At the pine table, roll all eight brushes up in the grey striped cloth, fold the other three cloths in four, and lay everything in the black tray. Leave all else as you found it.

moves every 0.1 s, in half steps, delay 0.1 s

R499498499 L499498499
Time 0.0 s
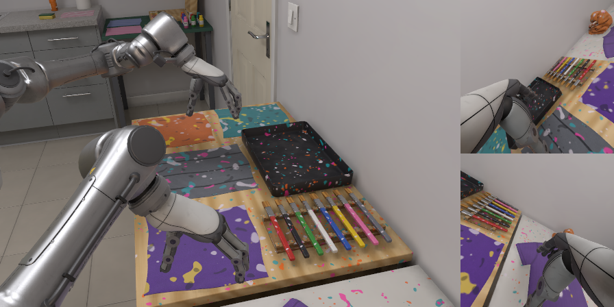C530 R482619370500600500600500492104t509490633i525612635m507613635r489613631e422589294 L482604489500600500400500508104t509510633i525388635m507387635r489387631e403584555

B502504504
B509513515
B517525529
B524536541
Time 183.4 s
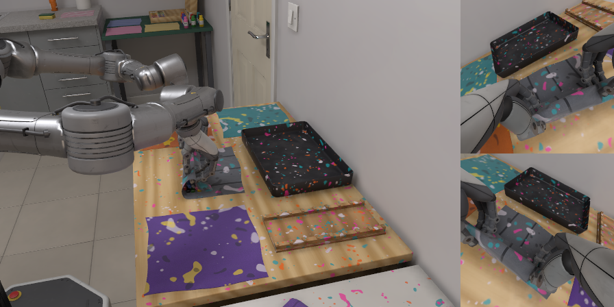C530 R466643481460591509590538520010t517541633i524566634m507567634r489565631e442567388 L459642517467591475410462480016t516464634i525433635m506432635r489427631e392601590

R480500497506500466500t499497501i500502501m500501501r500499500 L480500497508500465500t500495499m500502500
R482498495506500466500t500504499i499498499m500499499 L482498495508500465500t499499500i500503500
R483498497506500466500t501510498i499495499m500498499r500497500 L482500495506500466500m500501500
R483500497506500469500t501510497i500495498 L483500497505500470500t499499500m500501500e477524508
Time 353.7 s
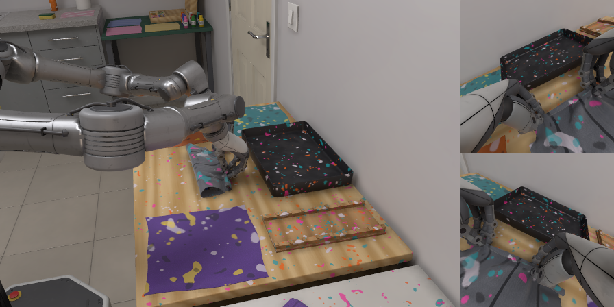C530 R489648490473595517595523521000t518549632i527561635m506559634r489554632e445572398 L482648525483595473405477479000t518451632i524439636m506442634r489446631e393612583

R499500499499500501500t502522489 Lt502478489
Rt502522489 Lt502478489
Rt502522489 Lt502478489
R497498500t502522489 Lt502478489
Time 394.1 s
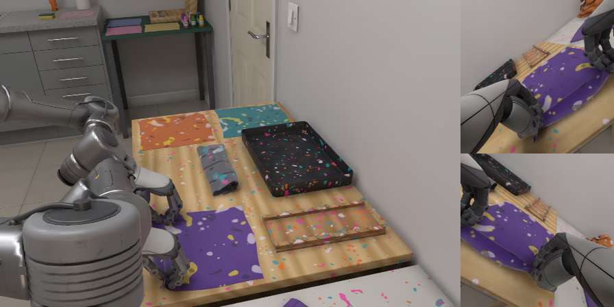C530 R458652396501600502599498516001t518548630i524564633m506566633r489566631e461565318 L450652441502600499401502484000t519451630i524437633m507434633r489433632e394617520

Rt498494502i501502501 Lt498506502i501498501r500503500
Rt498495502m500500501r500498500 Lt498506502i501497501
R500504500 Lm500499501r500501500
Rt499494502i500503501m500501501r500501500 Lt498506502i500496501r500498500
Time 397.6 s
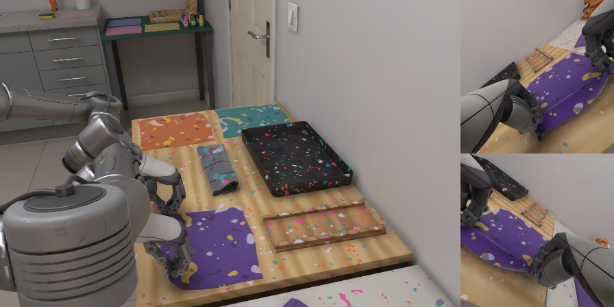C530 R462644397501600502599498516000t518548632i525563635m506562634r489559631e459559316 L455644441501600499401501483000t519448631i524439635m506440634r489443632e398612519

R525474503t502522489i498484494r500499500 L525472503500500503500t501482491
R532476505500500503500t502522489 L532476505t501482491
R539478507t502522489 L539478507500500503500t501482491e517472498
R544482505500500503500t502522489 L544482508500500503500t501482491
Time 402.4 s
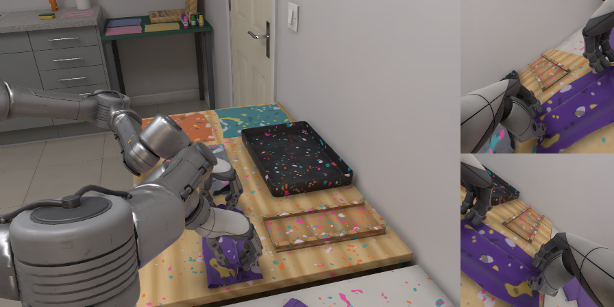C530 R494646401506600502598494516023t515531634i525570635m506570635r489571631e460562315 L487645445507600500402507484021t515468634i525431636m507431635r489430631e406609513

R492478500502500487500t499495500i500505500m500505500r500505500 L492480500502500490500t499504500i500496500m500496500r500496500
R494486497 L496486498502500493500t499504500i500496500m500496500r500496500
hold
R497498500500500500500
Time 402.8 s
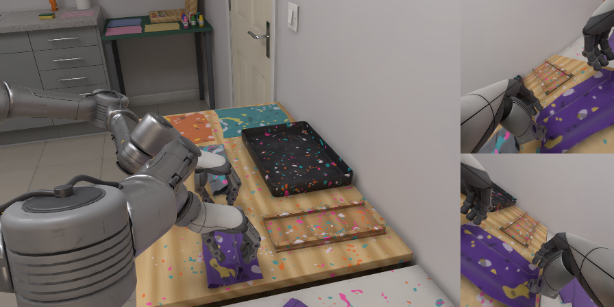C530 R493642401513599504598486516032t515527634i525575635m506575635r489576631e459559315 L486642446513599501402513484030t515473634i525426636m507426635r489425632e405609514

Li500499500
hold
R499500501501500499500t500501500i500499500m500499500r500499500 L496500498499500499500t500499500i500501500r500501500
R498504504506500497500 L496504496496500496500i500501500
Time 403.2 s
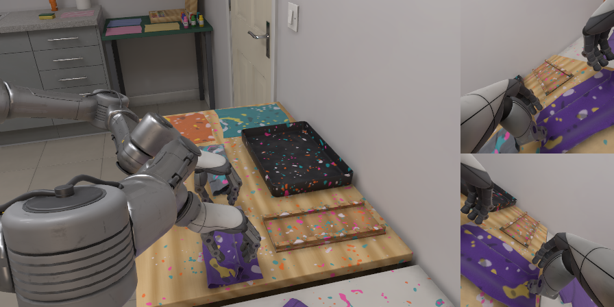C530 R493642401514599504598486516033t515526634i525575635m506576635r489576631e459559315 L486642445513599501402513484033t514474635i525425636m507425635r489424632e405609514

R498510510509498495500i500501500m500501500r500498500 L494510494493502493500t500498500i500502500m500501500r500502500
R497516514511498495500t500506499i500499500m500499500 L493516493490502490500r500501500
R498518516513498493500t500501500i500500501 L492520491489502488500r500502500
R500518514511498495500t500502500i500499500m500499500r500499500 L492518491490502490500t500499500i500501500m500502500r500501500
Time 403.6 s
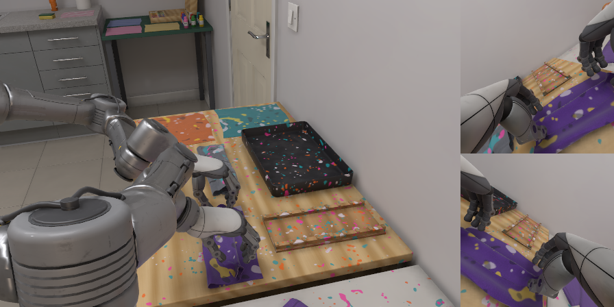C530 R493645404516598510597482516030t515529634i525575635m506575635r489574631e460562315 L486645444519598495403518484030t515472635i525426636m507426635r489426631e402613515

R501516510507500496500t500506499i500497499m500498500r500498500 L494518494494502494500t500498500i500502500m500503500r500502500
R501514504t500501500i500497500m500498500 L500516497497500497500t500495499i500503500m500501500
R504510502501500499500t500501500i500499500m500499500r500498500 L506510500t500498500i500502500m500501500
R510504502t500504499i500496500m500499500 L508504500m500501500r500501500e504496499
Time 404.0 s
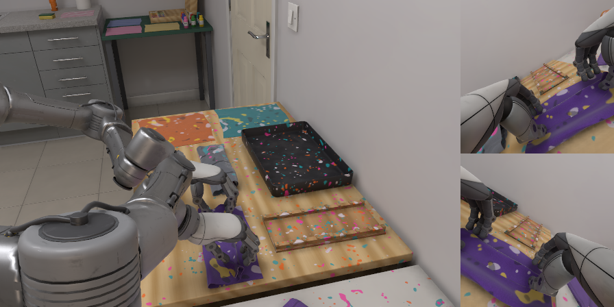C530 R494649406519597515597479515024t516532634i525572635m506573635r489572631e460566315 L486649443523597491404521484025t515469634i525429636m507428635r489428631e398618516

R514500500t500499500i500498500m500498500r500499500 L513500502t499500500i500501500m500501500r500501500
R518498502t500501500m500499500r500496500 L517498503m500502500
R520498503t499497501r500499500 L523496503t500499500m499500500r500502500
R523498503r500499500 L523496503m500501500r500501500
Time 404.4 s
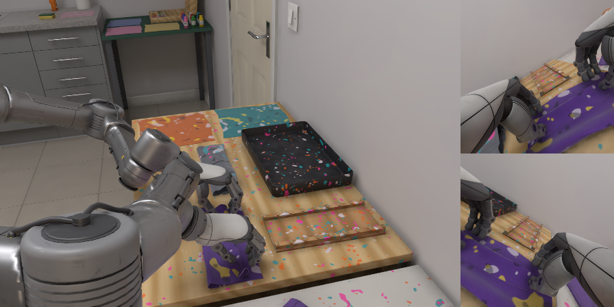C530 R497649406519597515597479516022t516533634i525570635m506571635r489570631e460567316 L489649443523597491404521484023t515469634i525430636m507429635r489429631e399617515

R523498503t500504499i500497499m500499500r500497500 L523498503m500501500
R523496503t500501500i500499500m500498500r500501500 L523498503
R521496502t500499500r500501500 L523496503
R521496502 L521496502
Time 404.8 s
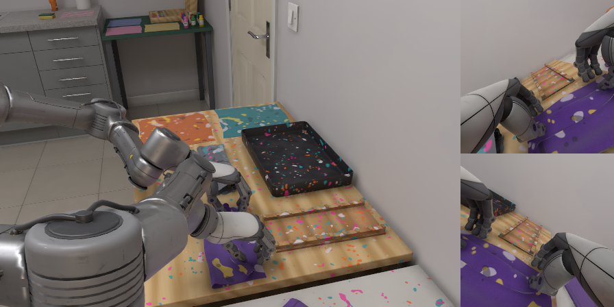C530 R503649407519597515597479516020t516533634i525569635m506570635r489569631e460567317 L494649444523597491404521484022t515469634i525430636m507430635r489430631e401616514

R521494502t500499500i500501500 L520494503
R520494503 L518494502
R514490503t500499500i500501500m500501500r500501500 L514490503500500500500t500501500i500499500m500499500r500499500
R510484502500500503500i500501500 L511482503500500503500e513480499
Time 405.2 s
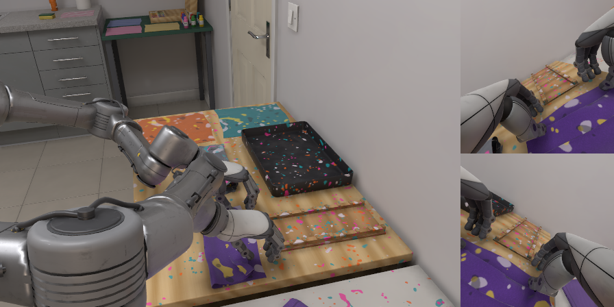C530 R507648408519597515597479516022t515532634i525570635m506570635r489570631e461567318 L499648445523597491404521484022t515469634i525430636m507430635r489430631e403615512

R508472500500500506500t500498500i500502500m500502500r500502500 L510472502498500504500t500502500i500498500m500498500r500498500e517472500
R507464502500500508500 L508464500498500507500i500499500
R507462502498500507500t500498500i500502500m500502500r500502500 L506464500498500507500t500502500i500498500m500498500r500498500
R506466500500500506500 L504466502500500506500i500499500
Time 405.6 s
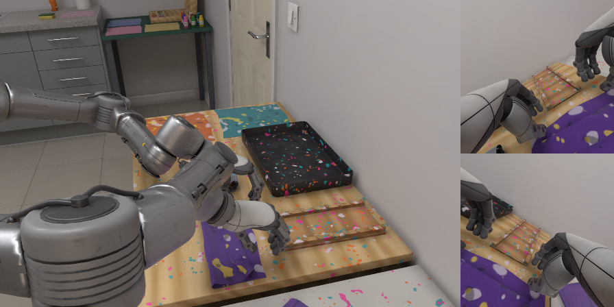C530 R509642408514598514597484516026t515530634i525572635m506572635r489572631e460562318 L501642445518598490403516484026t515471634i525428636m507428635r489427631e407609512

R503478500 L501478501
L500488500500500503500
hold
hold
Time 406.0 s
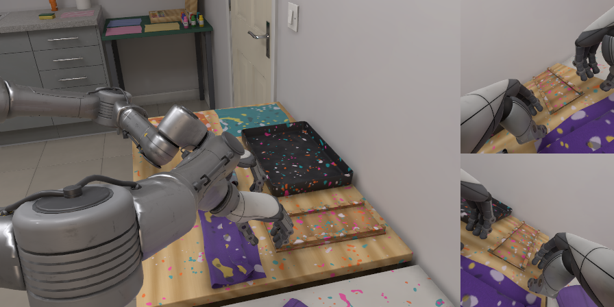C530 R510639409512598515598485516028t515529634i525572635m506573635r489573631e460560318 L501639445516598490402514484028t515471634i525427636m507427635r489427631e408606512

hold
hold
R496498498499500501500
hold
hold
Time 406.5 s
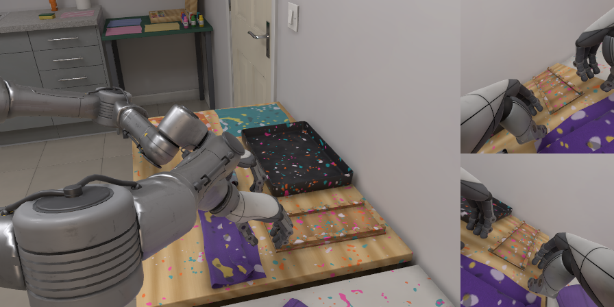C530 R510639408512598514598486516028t515529634i525572635m506573635r489573631e460560318 L501639445516598490402514484028t515471634i525427636m507427635r489427631e409606512

R499500499
hold
hold
R486500497t500501500r500499500 L487500498t500499500i500501500m500502500r500502500
R472502497499500501500t500506499i500497500m500499500r500497500 L473502498500500503500t500497500i500502500
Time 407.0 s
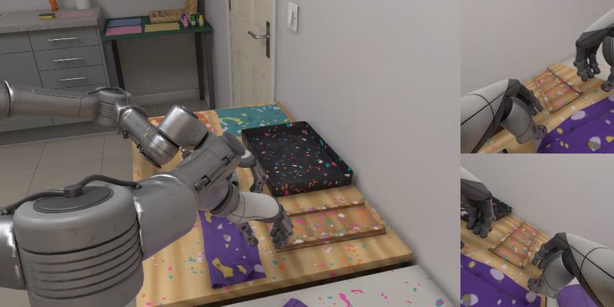C530 R510639408512598514598486516028t515529634i525572635m506573635r489573631e460560318 L501639445516598490402514484028t515471634i525427636m507427635r489427631e409606512

R455506493497500506500t500501500i500499500r500498500 L456506498503500506500m500501500r500503500
R442510492497500508500t500503500i500496500m500496500r500497500 L445510497503500509500t501492498i499505499m500501499r500503500
R437514489496500507500t500504499i500497499m500499499 L439514497503500509500t500498500i500503500m500503500
R438516490496500507500t500499500i500499500m500499500 L442516497503500509500t500496499i500503499m500502500r500503500e486502514
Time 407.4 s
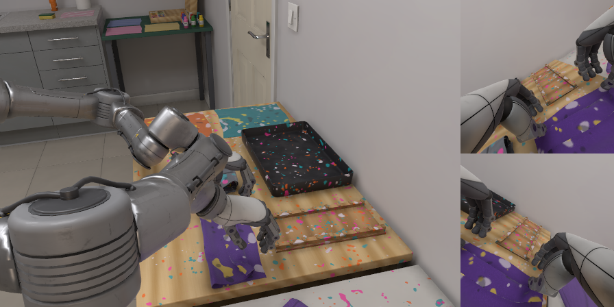C530 R501641407509599513598489516024t515531634i525571635m506571635r489571631e460560316 L493641445512599491402511484022t516468634i525430635m507429635r489430631e406608514

R451516492496500507500t500501500i500498500m500497500r500498500 L452518499503500509500t500502501i500500501m500500501
R465518492497500506500t500502500i500499500m500499500r500498500 L466518499t500500501i500501500m500502500
R480520497t501514497i499493498m500497499 L482518498t500495498i500503499m500502499
R493520498t500500501i500499500m500499500 L493520498t500499500i500501500m500502500
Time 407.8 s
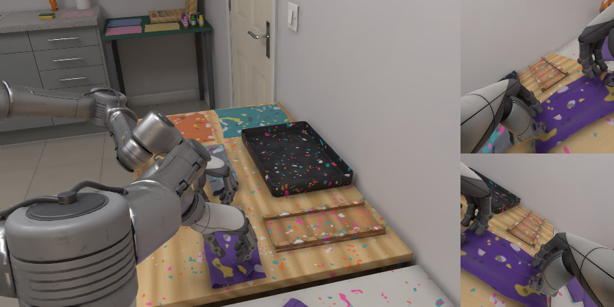C530 R491645405505599510599494516019t516533634i525568635m506568635r489568631e460561315 L483645445508599492402506484019t516466634i525432636m507431635r489433631e403609517

R497518500t499500500i500499500 L499518499m500501500
R499514499t500506498i500496499m500497500 L499514499
R499506499t500498501i500501501m500499501 L497506500
Rt500503500i500499500m500499500
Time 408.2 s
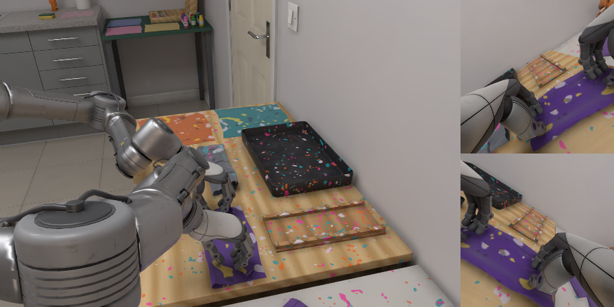C530 R490649404504599510599494516008t517541632i524563634m506566635r489567631e460564316 L483649444507599492401506484016t516465634i525433636m507433635r489433631e401612516

Rt499493502i500504501m500501500
hold
hold
hold
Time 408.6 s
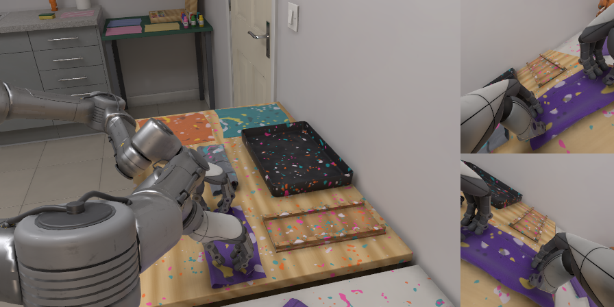C530 R490649404504599510599494516014t516536634i524566635m506567635r489567631e460564316 L483649444507599492401506484016t516465634i525433636m507433635r489433631e401612516

R499498501
hold
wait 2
L499500499
R499500499
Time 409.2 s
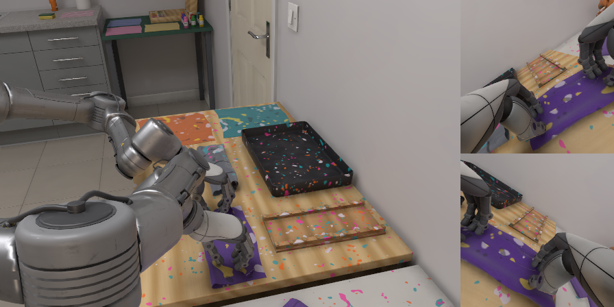C530 R490649405504599510599494516016t516535634i524567635m506567635r489567631e460564316 L483649445507599492401506484016t516465634i525433636m507433635r489433631e401612516

L499500499
R497500500 L500500500
R499500501 L499502499
L497500500
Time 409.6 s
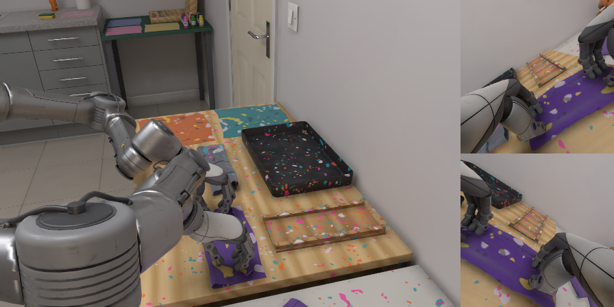C530 R490649405504599510599494516016t516535634i524567635m506567635r489567631e460564316 L483649444507599492401506484016t516465634i525433636m507433635r489433631e401612516

R499500499 L497500500
hold
R499502499t500497500i500502500m500503500r500503500 L500502500t500503500i500498500m500498500r500498500
R501500501 L503502500501500501500
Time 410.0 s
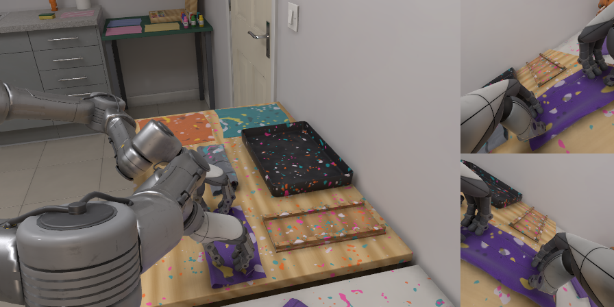C530 R491650405504599510599494516016t516535634i524567635m506567635r489567631e460564316 L483650444507599492401506484016t516466634i525433636m507433635r489433631e401612516

R504500502t499496500i500504500m500503500r500503500 L504502499t499503500i500497500m500497500r500497500
R504500502t499497500i500504500m500503500r500503500 L504502499499500501500t499503500i500496500m500497500r500496500
R503502500t499497500m500503500r500503500 L506502500i500497500m500497500r500497500
R504502499499500501500t499496500i500504501m500505501r500504500 L504502502t499505500i500496500m500495500r500496500
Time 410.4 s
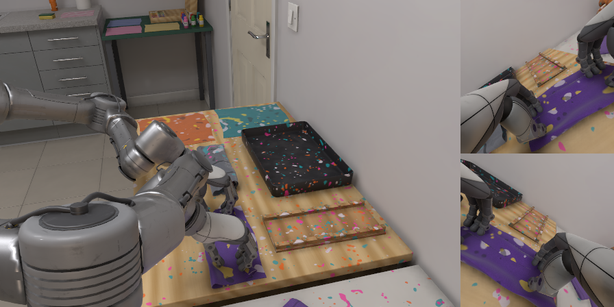C530 R492650405504599510599494516025t515530634i524571635m506571635r489571631e460564316 L484651444506599492401505484024t515470634i525429636m507430635r489429631e402612516

R506502500 L504504499t500503500i500498500m500497501r500498500
R506502500t499495500i500505500m500505500r500505500 L506502500t499506500i500495500m500493501r500495500
R506502500t500498500i500503500m500503500r500502500 L504502502501500501500t499504500i500498500m500496501r500498500
R506502500501500501500t499494500i501507500m500507501r500505500 L506502500t499507500i500495500m500492500r500495500
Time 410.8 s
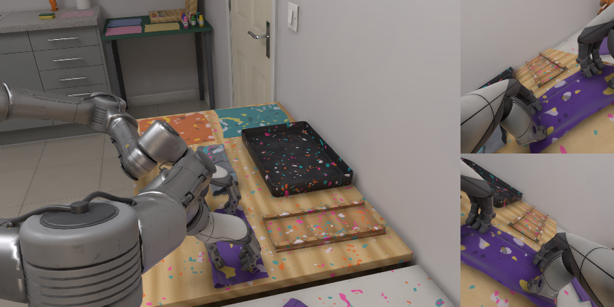C530 R493651405503600509599495516032t515527634i524574635m506575635r489576631e460565317 L485651445506600492401505484032t515474634i525425636m507425635r489424631e402612515

R506502500t499497500i501504500m500504501r500501500 L506502500t499504500i500499500m500495500r500498500
R506502500t499493500i501508500m500508501r500504500 L504502502t499507500i500495500m500492500r500495500
R506502500t499495500i500505500m500506501r500501500 L504502502t499505500i500497500r500498500
R506502500t499492500i500508500m500509500r500505500 L504502502499500501500t499508500i500494500m500491501r500495500
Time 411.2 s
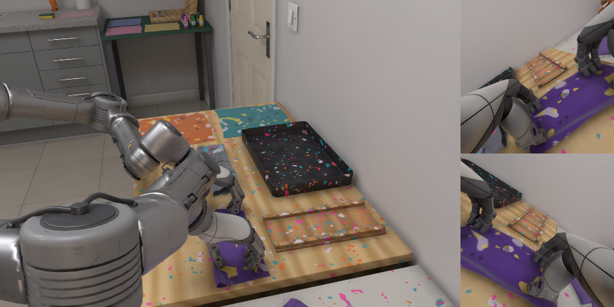C530 R494651406503599510599496516041t514523634i525581635m506579635r489580631e460565317 L486651445505600493401504484042t514478634i525421636m507419635r489420632e403612515

R504502499t499494500i499504500m500506500r500503500 L504502502t499506500i500497500m500495501r500498500
R504502499499500501500t498491500i500506500m500510500r500506500 L504502502t499508500i500495500m500493501r500495500
R504502499i500501500r500504500 L504502502i500497500
R506502500t498489500i500503500m501510501r500508500 L504504502t499509500i500494500m500491500r500494500
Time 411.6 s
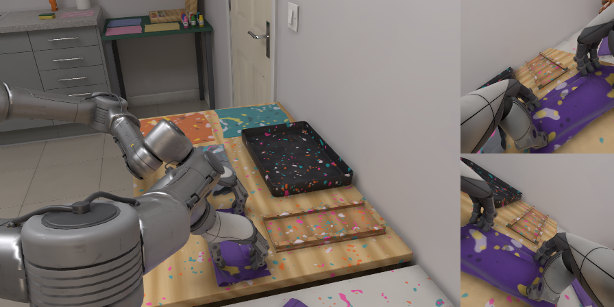C530 R496651406502600509599496516055t513516634i525587635m506588635r489585631e460565318 L488651445505600492401504484054t513485634i525415636m507413635r489415632e404611514

R506502500i500501500r500506500 L504504502t499506500i500497500m499494500r500497500
R503502500t498490499i500504500m500508500r500506500 L506502503501500501500t499509500i500495500m499490500r500495500
R503502500t499492500m500505500r500503500 L506502503t499507500i500498500m500493501r500497500
R504502499t498490499i500506500m499508500r500505500 L504502502t498510500i500495500m500489501r500494500
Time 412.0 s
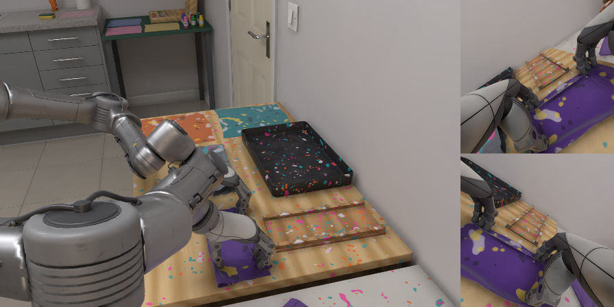C530 R497651406502600509599497516067t512509633i525590635m507595635r489591631e461565318 L489651445504600492401503484063t512490634i525411636m506410635r488410632e404611514

R506502500t499492500m499505500 L504502502499500501500t499507500i500497500m500491501r500497500
R504504499501500501500t499491499i500506500m499507500r500505500 L504504502t498510499i500494500m500487500r500495500
R503504500t499493500m500502500 L503504500t498510499i500495500m501488500r500495500
R500502500500500500500t499495500m500498500 L500502500t499509499
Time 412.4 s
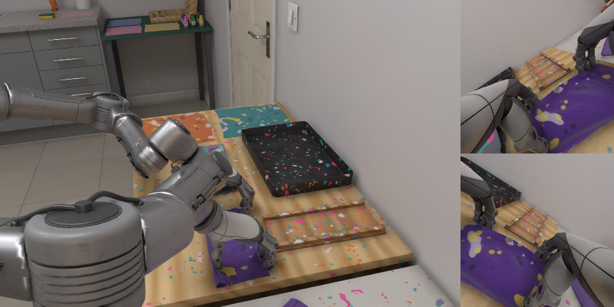C530 R498651406501600510599498516082t511501633i525596635m506602635r489596631e461565318 L490651445504600492401502483074t511495634i525405636m506403635r488405632e405611513

Rt500499500i500498500m500499500 Lt499507499m501496500
Rt501510501i499494500m500498500r500496500 Lt500496501i500501500m500503500r500502500
Rt501519501i499491500m500497500 Lt501484501i500506500m500507500r500504500
R497502497t501524500i499490500m500495500 Lt501474500i499511500m500509500
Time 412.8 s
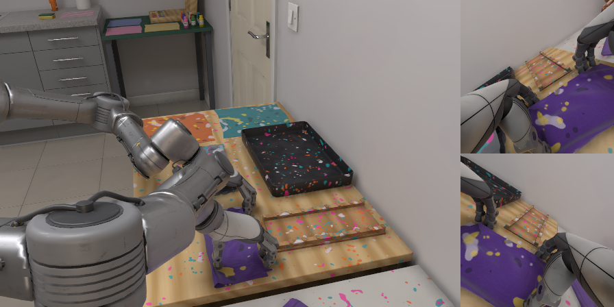C530 R498651406501600509599498516080t510501634i525593635m506600635r489596631e461565318 L490651445503600492401502483084t510500634i525404636m507397635r488403632e405611513

Rt501517500m500495500r500497500 Lt501473499i499512500m500508500
Rt500509499i500495500m500495500r500494500 Lt501482498i499510499m500508500r500503500
Rt500504500i500495500m500494500r500491500 Lt500492499i500508499m500509500r500507500
Rt500502500m500494500r500491500 Lt499498499i500506499m500509500r500510500
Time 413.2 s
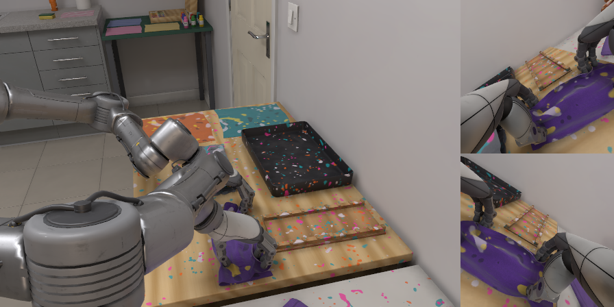C530 R498651406501600509599498516056t513517634i524585635m506594635r489590631e461565318 L490651446503600492401502484045t515474633i524417635m507407635r489407632e405611513

Rt500501500r500493500 Lt499501500i501503500m500507500r500511500
Ri501499500m500497500r500495500 Lt499502500m500505500r500510500
Ri501499500m500498500 Lr500507500
Rt500501500r500498500 Lt499503501r500505500
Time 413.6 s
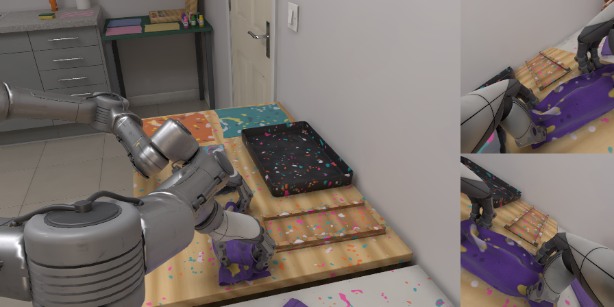C530 R498651406501600509599498516052t513517634i525581635m506589635r489581632e461565318 L490651446503600492401502484039t515474633i525421635m507416635r489420632e405611513

Rr500498500 Lm500501500
Rm500499500 Lt499503501
Lr500501500
R499502499 L500498500
R500496500 L500492500t498508501i500494501m500495501r500493500
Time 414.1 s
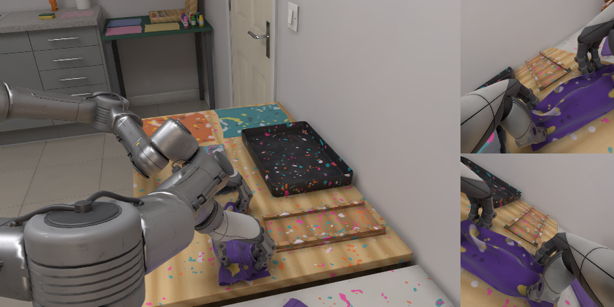C530 R498651406501600509599498516051t513517634i525581635m506588635r489579631e461565318 L490651446503600492401502484040t514475634i525421635m507417635r489424632e405611513

R500486500 L500484500t499505500i500497500m500500501r500495500
R500476500m500499500 L500474500t499507500i500494500m500498500r500490500
R497466497r500499500 L499466501t499507500i500493500m500496500r500490500
R492462489t500498500i500505500r500508500 L493462510500502500500t498510500i500489500m500491499r500488500
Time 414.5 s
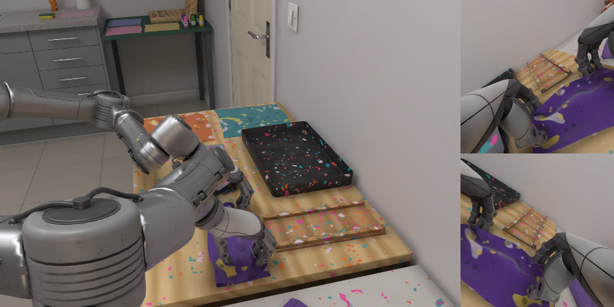C530 R499648406501600509599498516050t513518634i525581635m506587635r489579631e460564318 L491647446503600492401502484050t513482634i525416635m507415636r489416632e406609514

R485458476501498501500t499494500i500509500m500503500r500512500 L484458518499506501500t498511500i500489500m500489500r500489500
R477452464503496503500t499491500i500512500m500507500r500513500 L475452529497510500500t498511500i500489500m500490500r500490500
R471448453504494502500t498489500i500512500m500510500r500512500 L469448538496510501500i500493500m500493500
R469450450506494503500t499491500m500508500r500509500 L468450542494510503500
